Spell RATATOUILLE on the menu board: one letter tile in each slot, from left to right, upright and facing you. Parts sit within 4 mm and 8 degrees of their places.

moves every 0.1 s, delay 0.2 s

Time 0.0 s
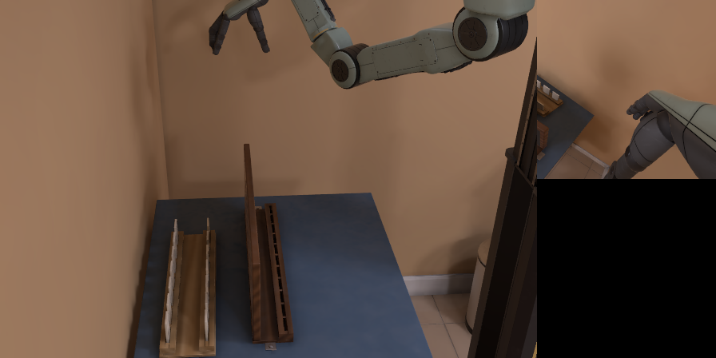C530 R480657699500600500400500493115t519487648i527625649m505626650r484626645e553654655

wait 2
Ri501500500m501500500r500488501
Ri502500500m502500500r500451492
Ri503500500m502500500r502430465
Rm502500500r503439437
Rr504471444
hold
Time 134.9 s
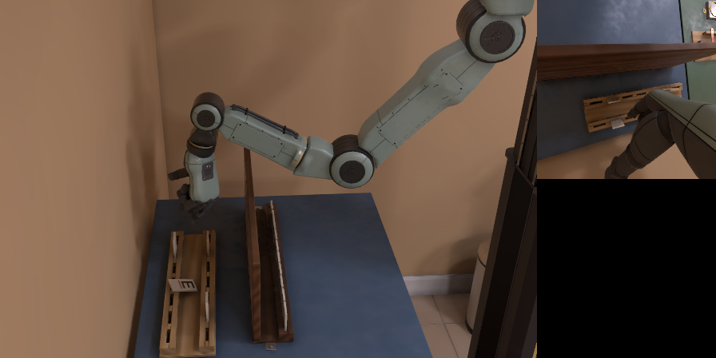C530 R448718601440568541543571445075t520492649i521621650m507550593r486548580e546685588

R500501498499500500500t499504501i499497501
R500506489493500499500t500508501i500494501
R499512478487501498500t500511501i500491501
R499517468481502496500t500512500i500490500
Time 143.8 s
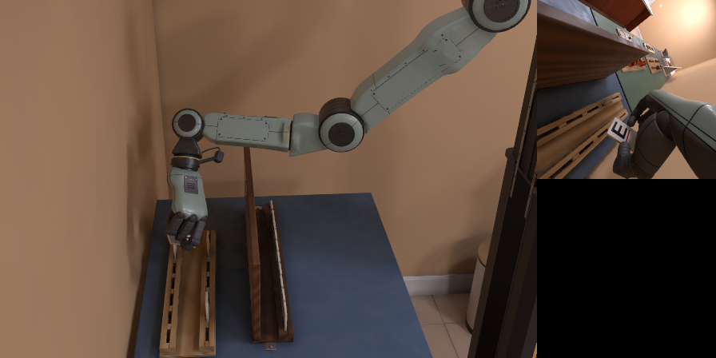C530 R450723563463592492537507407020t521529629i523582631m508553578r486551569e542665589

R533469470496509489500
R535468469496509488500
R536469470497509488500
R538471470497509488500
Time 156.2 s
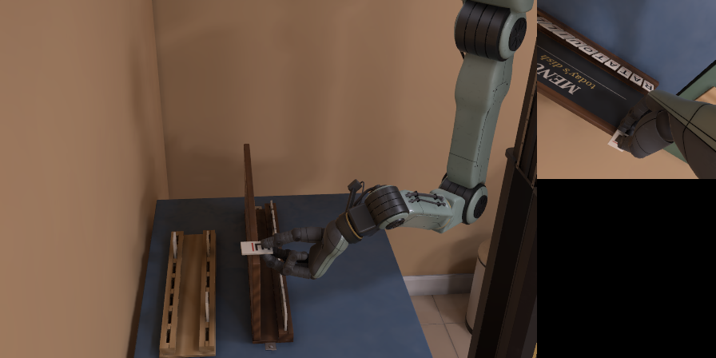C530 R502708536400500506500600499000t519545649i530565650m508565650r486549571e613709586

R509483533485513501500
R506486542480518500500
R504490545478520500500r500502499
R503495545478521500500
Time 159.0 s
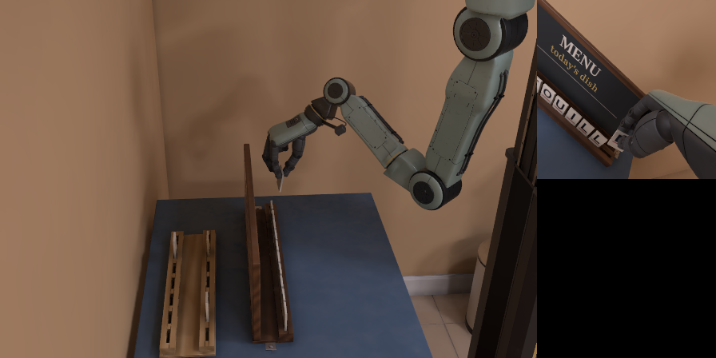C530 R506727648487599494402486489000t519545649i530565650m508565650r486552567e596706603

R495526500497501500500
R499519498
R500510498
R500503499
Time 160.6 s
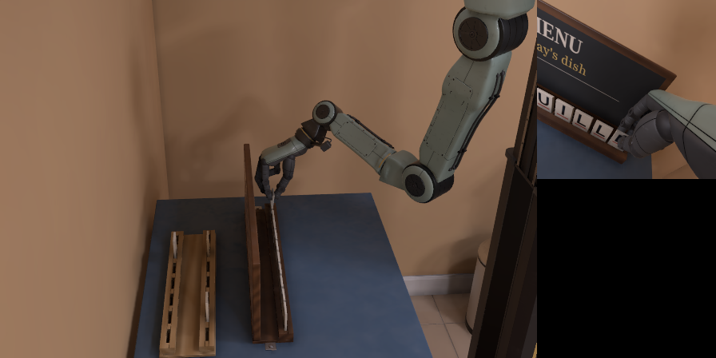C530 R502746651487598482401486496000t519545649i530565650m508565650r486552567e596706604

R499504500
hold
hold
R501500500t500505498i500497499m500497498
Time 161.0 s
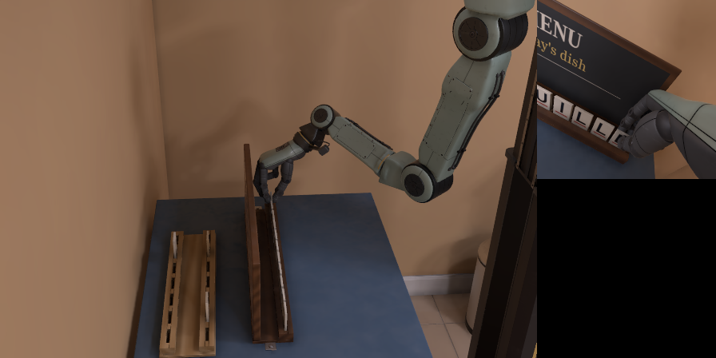C530 R501748651487598482401486496000t519546649i530565650m508565650r486552567e595706604

Rt501500500i500499500m500499500
R501500500499500501500t500499500i500501500m500501500
hold
R501500500500500501500t500499500i500501500m500501500
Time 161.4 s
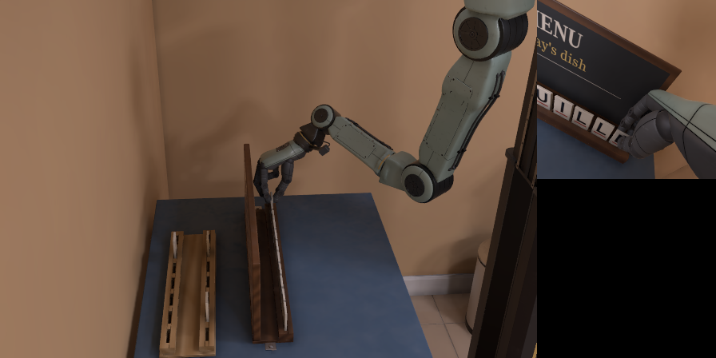C530 R501748651487597482401486496002t519544649i531565651m508566650r486552567e596706604

Ri500502500m500502500
R500500500500500501500t500495500i499505500m500505500r500500501
R500498500t500493499i500509499m500508499r500498505
R501493500t500491500i500511500m500510500r500499506
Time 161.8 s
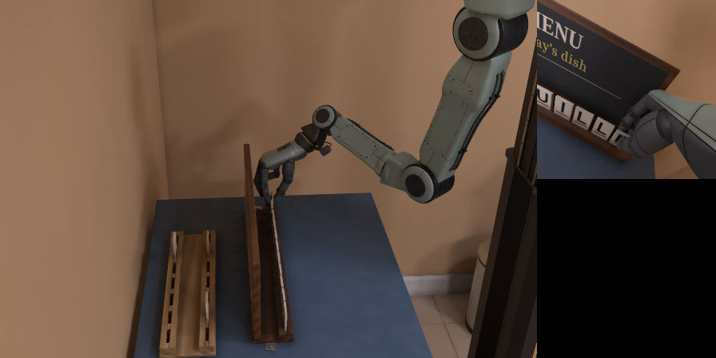C530 R502748651486597482401485496005t519543649i531567651m508567650r486552567e596706604

R502488500t500493500m500508500r500499506
R506482500501500500500i500505500m500505500r500499506
R510477500502500500500r500498505
R518471500504500500500r500498505
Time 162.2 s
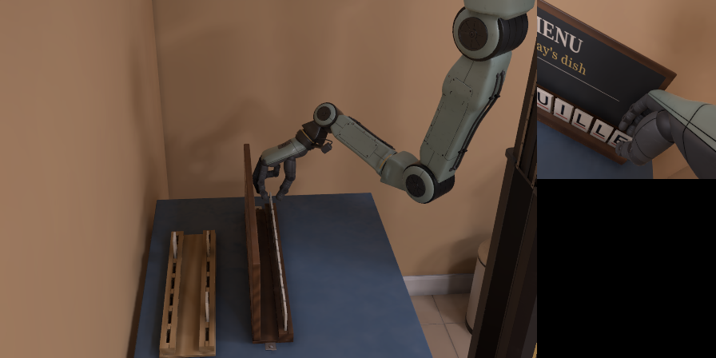C530 R502744651485597482401484496025t519534649i530578650m508578650r486551574e597706603

R524467500507500499500
R527466500508500499500
R526466500507500499500
R523471500506500499500
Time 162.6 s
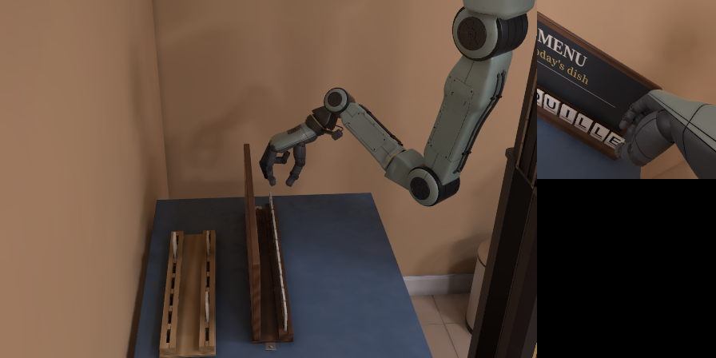C530 R511730652485598490401484495027t519533649i530579650m508579650r486548579e601707600

R518478501505500499500
R510488501
hold
hold
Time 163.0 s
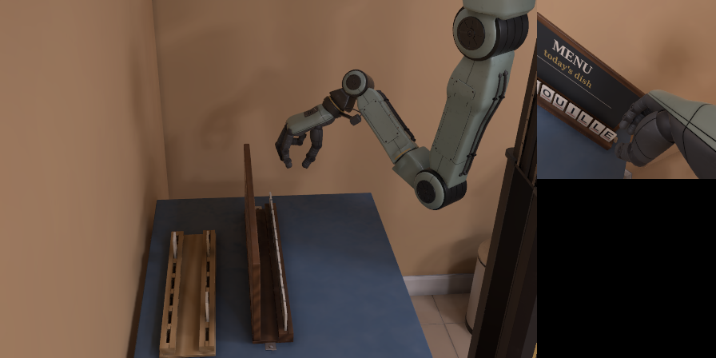C530 R520719652485599499401485494027t519533649i530579650m508579650r486548580e603708599

hold
hold
hold
hold
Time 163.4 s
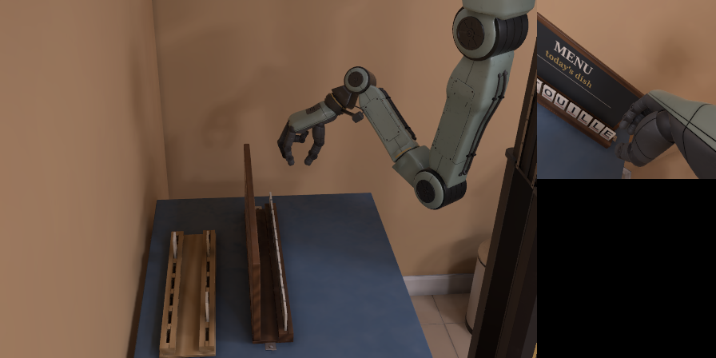C530 R520719652486599499401486494027t519533649i530579650m508579650r486548580e602708599

hold
hold
hold
hold
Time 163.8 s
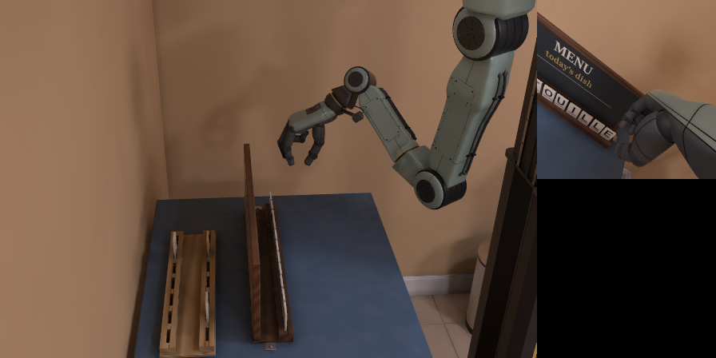C530 R520719652486599499401486494027t519533649i530579650m508579650r486548580e602708599

hold
hold
hold
hold
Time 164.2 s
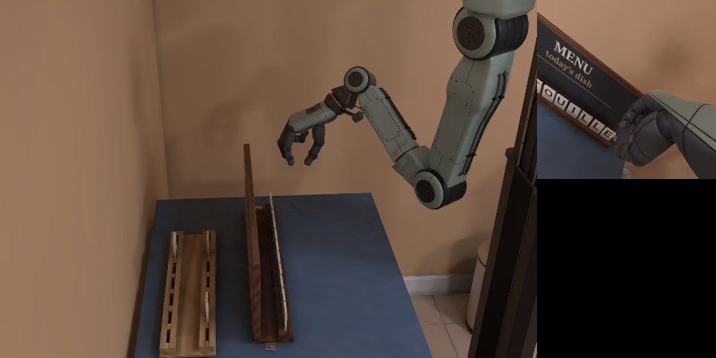C530 R520719652486599499401486494027t519533649i530579650m508579650r486548580e602708599

done
